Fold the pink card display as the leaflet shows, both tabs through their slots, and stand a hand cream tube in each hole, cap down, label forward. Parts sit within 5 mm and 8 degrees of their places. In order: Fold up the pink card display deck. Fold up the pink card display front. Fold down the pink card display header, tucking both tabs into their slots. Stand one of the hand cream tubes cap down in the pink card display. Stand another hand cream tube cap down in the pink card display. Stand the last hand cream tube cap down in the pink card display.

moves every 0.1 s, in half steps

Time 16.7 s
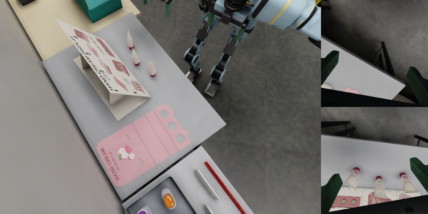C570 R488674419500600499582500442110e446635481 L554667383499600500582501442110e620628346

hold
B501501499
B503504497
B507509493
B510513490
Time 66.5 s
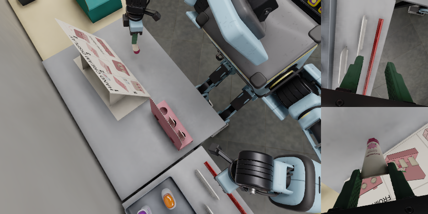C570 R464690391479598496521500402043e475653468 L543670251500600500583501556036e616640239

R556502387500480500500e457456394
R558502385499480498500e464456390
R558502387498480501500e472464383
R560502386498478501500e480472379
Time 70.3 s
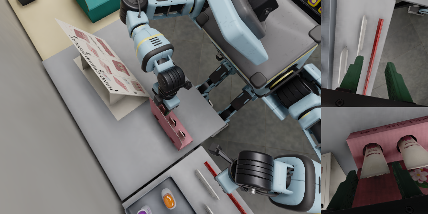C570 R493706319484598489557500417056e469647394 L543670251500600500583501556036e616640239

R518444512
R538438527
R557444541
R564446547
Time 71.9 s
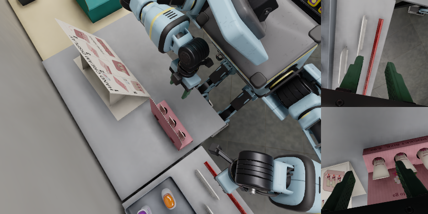C570 R509687330484598489556500417066e472634398 L543670251499600500583501556036e616640239

done
